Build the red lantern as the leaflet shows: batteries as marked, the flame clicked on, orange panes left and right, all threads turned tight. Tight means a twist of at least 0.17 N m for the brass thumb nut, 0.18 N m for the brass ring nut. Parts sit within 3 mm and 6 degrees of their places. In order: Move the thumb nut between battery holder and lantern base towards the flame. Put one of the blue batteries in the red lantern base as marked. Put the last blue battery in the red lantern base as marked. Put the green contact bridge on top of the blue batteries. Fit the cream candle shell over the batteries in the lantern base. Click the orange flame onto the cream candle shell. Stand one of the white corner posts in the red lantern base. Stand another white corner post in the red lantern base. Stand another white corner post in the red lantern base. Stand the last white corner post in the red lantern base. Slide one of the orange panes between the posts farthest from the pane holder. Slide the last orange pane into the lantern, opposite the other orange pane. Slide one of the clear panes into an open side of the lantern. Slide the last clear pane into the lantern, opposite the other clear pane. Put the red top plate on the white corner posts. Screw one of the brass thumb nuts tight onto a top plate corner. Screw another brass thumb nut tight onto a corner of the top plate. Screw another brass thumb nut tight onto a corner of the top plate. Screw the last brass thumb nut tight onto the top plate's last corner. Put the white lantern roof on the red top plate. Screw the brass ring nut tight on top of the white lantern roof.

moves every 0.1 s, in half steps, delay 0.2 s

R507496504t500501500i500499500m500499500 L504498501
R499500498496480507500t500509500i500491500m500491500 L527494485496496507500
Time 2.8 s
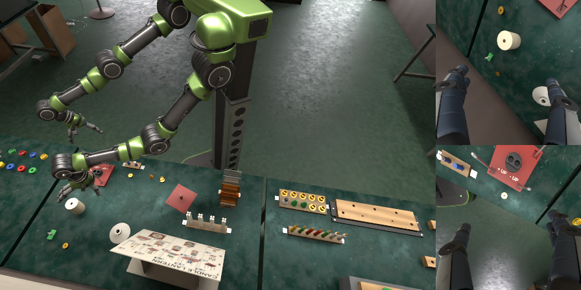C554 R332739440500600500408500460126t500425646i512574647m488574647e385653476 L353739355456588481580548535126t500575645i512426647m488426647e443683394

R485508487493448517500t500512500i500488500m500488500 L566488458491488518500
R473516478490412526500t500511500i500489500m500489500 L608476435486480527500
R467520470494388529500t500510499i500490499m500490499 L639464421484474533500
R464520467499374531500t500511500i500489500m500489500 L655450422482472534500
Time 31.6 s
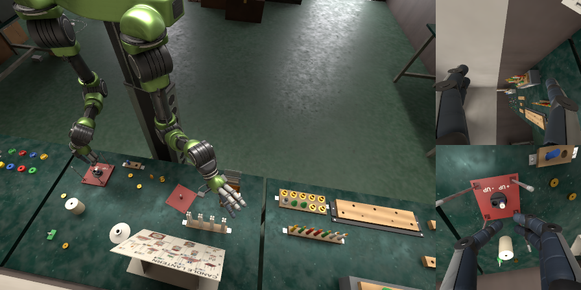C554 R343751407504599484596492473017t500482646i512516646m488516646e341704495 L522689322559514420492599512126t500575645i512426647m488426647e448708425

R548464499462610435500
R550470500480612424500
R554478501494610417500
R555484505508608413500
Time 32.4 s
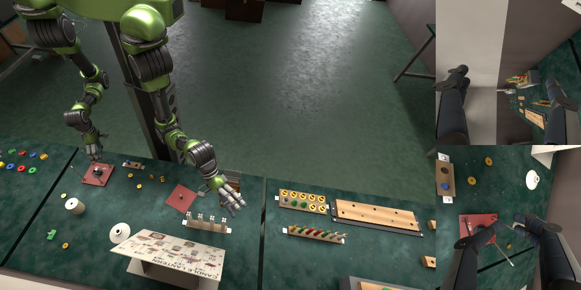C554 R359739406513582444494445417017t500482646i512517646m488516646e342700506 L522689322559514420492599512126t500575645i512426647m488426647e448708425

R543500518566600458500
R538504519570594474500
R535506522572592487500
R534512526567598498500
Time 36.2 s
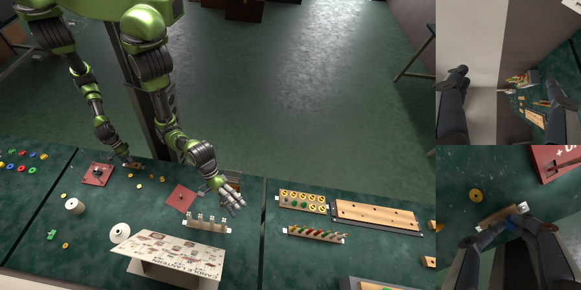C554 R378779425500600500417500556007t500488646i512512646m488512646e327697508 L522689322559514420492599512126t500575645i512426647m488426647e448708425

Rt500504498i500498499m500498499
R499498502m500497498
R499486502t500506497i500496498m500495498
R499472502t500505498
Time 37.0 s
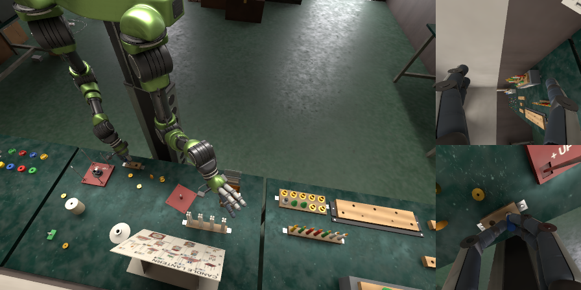C554 R378776425500600500417500556003t500490645i512510646m488511646e326697509 L522689322559514420492599512126t500575645i512426647m488426647e448708425

R493414494500506500500
R487390486500510500500
R471372469500522500500
R452370451500534500500
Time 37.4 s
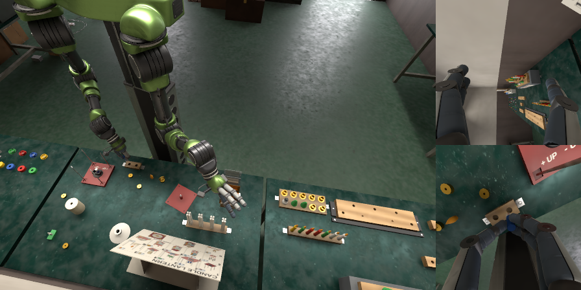C554 R378764424500600500418500557003t500490645i512510646m488511646e326696511 L522689322559514420492599512126t500575645i512426647m488426647e448708425

R423390434500550500500
R394420426502564501500
R370460432502574501500
R353494446502578501500
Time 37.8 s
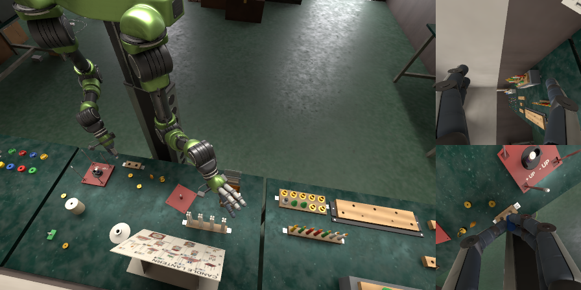C554 R370745417501600500430501572003t500490645i512510646m488511646e332697512 L522689322559514420492599512126t500575645i512426647m488426647e448708425

R351534468499574502500
R360568487499568502500
R389600502499554504500
R421616509499538504500
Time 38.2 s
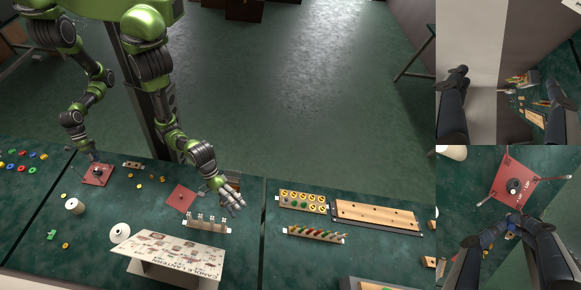C554 R348744408501600500464500593003t500490645i512510646m488511646e348699510 L522689322559514420492599512126t500575645i512426647m488426647e448708425

R452610509499522504500
R475590507499512502500
R488558505
hold
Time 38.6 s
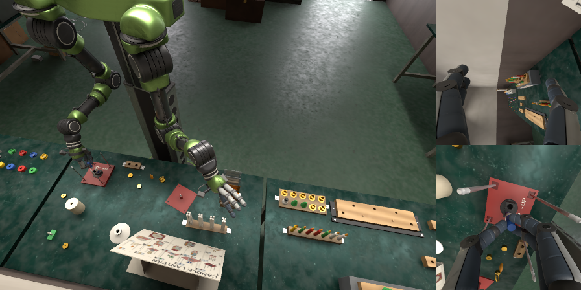C554 R336761408501600500485500599003t500490645i512510646m488511646e357699508 L522689322559514420492599512126t500575645i512426647m488426647e448708425

hold
R499504502
hold
hold
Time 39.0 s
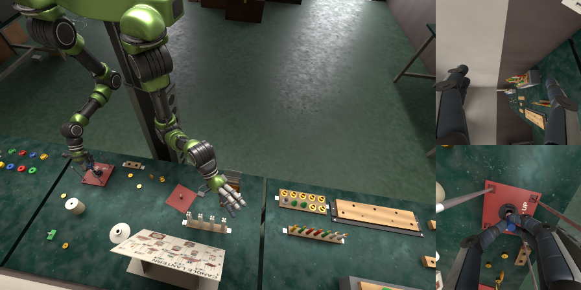C554 R335766409500600500486500599003t500490645i512510646m488511646e357699508 L522689322559514420492599512126t500575645i512426647m488426647e448707425

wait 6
R498502499504500501500
R499502498508500500500
R497504495512500501500
R497506495514500502500
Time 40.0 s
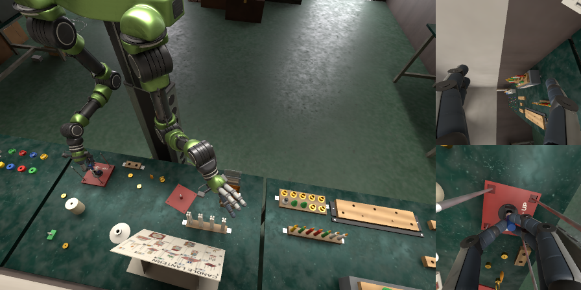C554 R335767409500600501486499599003t500490645i512510646m488511646e357699508 L522689322559514420492599512126t500575645i512426647m488426647e448708425

R499508498t500503499m500495498
R500510500
R500512500
R499514502
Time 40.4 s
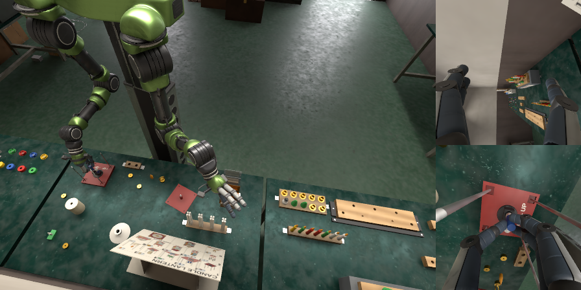C554 R334768408499600507486493599003t500490645i512510646m488511646e355701504 L522689322559514420492599512126t500575645i512426647m488426647e448708425

R499514502
R499514502
R499514502
R499514502
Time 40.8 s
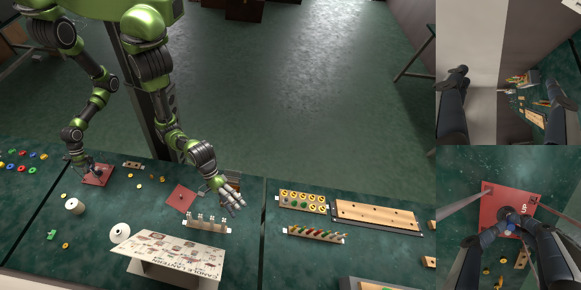C554 R334770408499600508486492599003t500490645i512510646m488511646e355701503 L522689322559514420492599512126t500575645i512426647m488426647e448708425

R499514502
R499514502
R500514500
R500512500
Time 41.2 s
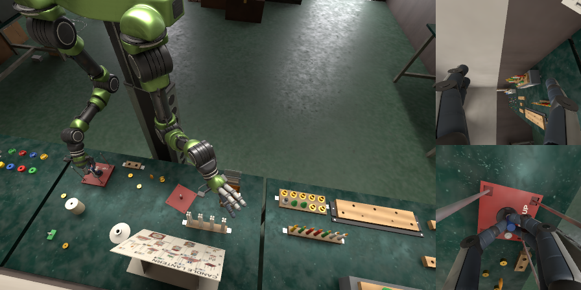C554 R334772408499600508486492599003t500490645i512510646m488511646e355701503 L522689322559514420492599512126t500575645i512426647m488426647e448708425

R500510500
hold
R499502502
hold
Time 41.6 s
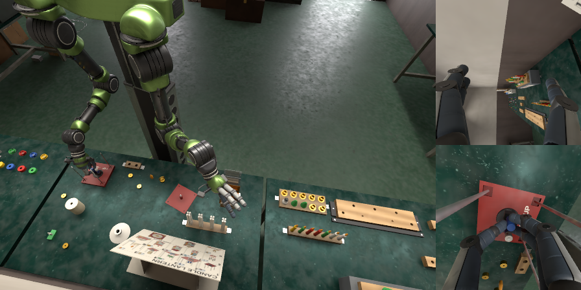C554 R334774408499600508486492599003t500490645i512510646m488511646e354701503 L522689322559514420492599512126t500575645i512426647m488426647e448708425

hold
Rt500502499i500498499m500497499
Rt500501500i500499500m500499500
Rt500499500i500502500m500501500
Rt500497500i500503500m500503500
Rt500496500i500504500m500504500
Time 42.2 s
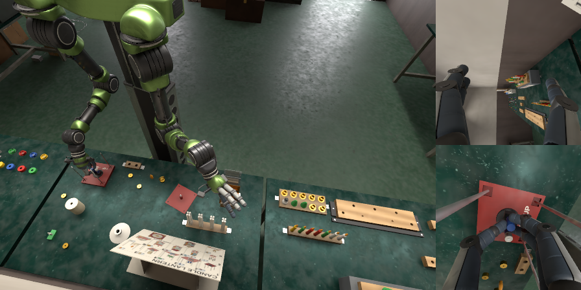C554 R334774408499600508486492599003t500490645i512509646m488511646e354701503 L522689322559514420492599512126t500575645i512426647m488426647e448708425

R499498502t500491500i500508500m500508500
R499486502t500485500i500516500m500516500
R500470500t500480500i500521500m500521500
R501454496t500484500m500516500
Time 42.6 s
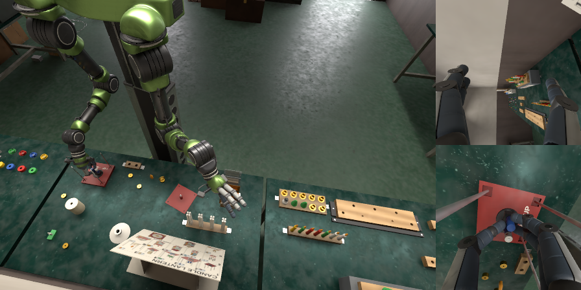C554 R334774408499600508486492599011t500485646i512514646m488515646e354701503 L522689322559514420492599512126t500575645i512426647m488426647e448708425

R504444485500498500500i500510500m500509500
R511440453500494500500
R516442413499492498500
R517458374496494499500
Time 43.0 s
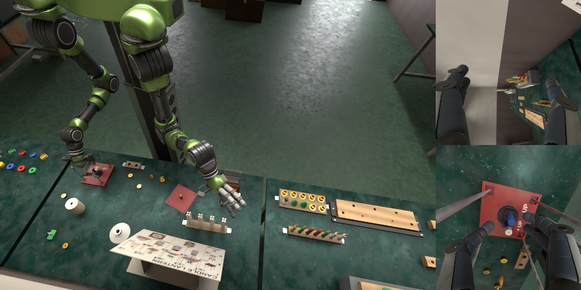C554 R335769407499600508486492599049t500466646i512533647m488533647e354701503 L522689322559514420492599512126t500575645i512426647m488426647e448708425

R514476348
R503490335496502499500
R492496329496506499500
R475500331494510498500
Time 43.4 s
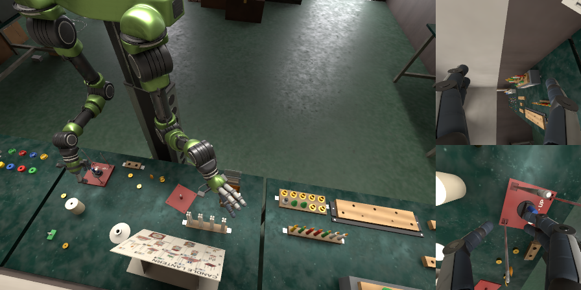C554 R337762391499600507483493598051t500465646i512534647m488534647e349706489 L522689322559514420492599512126t500575645i512426647m488426647e448708425

R460502335494514500500
R444502340494520500500
R427502346494522500500
R413504353494524500500
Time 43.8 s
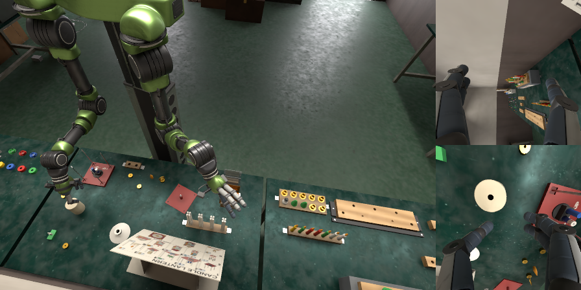C554 R335762364500600505487495599051t500465646i512534647m488534647e345707464 L522689322559514420492599512126t500575645i512426647m488426647e448708425

R400508361493526502500
R395522379493526502500
R400538399494524500500
R422552430496518501500
